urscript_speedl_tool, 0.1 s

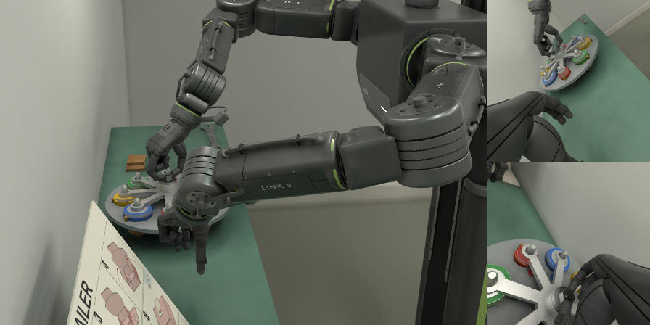R -148 536 1168, 1 100 2, -84 2 -54, 6, tips 15 26 89, 15 53 91, 6 37 58, -8 33 52, -17 33 46. L -81 542 890, 0 100 0, 46 0 -89, 62, tips 13 -2 105, 20 -77 106, 5 -77 105, -9 -34 55, -18 -33 50. Base. Camera 1419, 0 39 92, 100 -1 0

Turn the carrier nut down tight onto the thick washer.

speedl(in_tool([0.006, -0.001, -0.006, -0.03, 0.04, 2.09]), a=5) # right
rq_move(255) # right
set_thumb([0.000, 0.000, 0.000]) # right
set_index([0.011, -0.009, -0.007]) # right
set_middle([0.000, 0.000, 0.000]) # right
set_ring([0.000, 0.000, 0.000]) # right
set_little([0.002, 0.000, -0.012]) # right
speedl(in_tool([0.000, 0.000, 0.000, 0.00, 0.00, 0.00]), a=5) # left
rq_move(57) # left
set_thumb([0.000, 0.000, 0.000]) # left
set_index([0.000, 0.000, 0.000]) # left
set_middle([0.000, 0.000, 0.000]) # left
set_ring([0.000, 0.000, 0.000]) # left
set_little([0.000, 0.000, 0.000]) # left
set_base([0.000, 0.000, 0.00])
